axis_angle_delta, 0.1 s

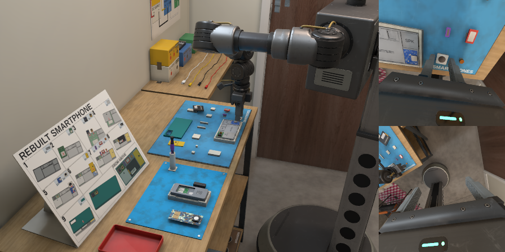R 375 -204 1234, 0 0 -100, 0 -100 0, 110. L 403 110 839, 0 0 -100, 18 -98 0, 34. Camera -197 1481 1644, 45 -74 -50, -85 -53 0

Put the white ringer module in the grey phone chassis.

right position: 0.0 0.0 0.0
left position: 0.0 0.0 0.0; gripper: 2.3
